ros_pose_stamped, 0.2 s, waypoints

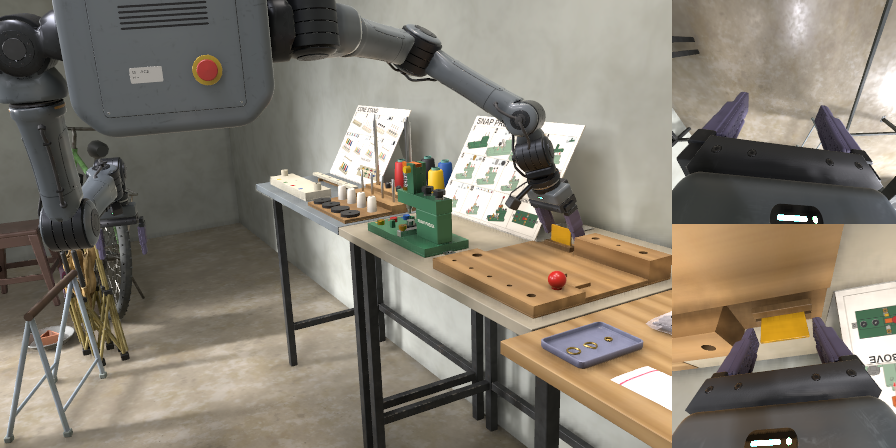R 116 -807 846, 10 -41 -90, 97 25 -1, 76. L 469 220 821, 0 0 -100, 0 100 0, 94. Base. Camera -1126 -71 1268, 95 -16 -26, -19 -98 -7
right_pose: {position: {x: 0.1156, y: -0.8074, z: 0.8459}, orientation: {x: 0.597, y: 0.772, z: -0.137, w: 0.171}}
right_gripper: {position: 0.0763}
left_pose: {position: {x: 0.4687, y: 0.2203, z: 0.8211}, orientation: {x: 0.000, y: 1.000, z: 0.000, w: 0.000}}
left_gripper: {position: 0.0940}
base: {forward: 0.0000, left: 0.0000, turn_left: 0.000}

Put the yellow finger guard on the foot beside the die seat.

right_pose: {position: {x: 0.1162, y: -0.8064, z: 0.8461}, orientation: {x: 0.597, y: 0.772, z: -0.136, w: 0.171}}
right_gripper: {position: 0.0363}
left_pose: {position: {x: 0.4687, y: 0.2205, z: 0.8211}, orientation: {x: 0.000, y: 1.000, z: 0.000, w: 0.000}}
base: {forward: -0.0001, left: 0.0000, turn_left: 0.000}
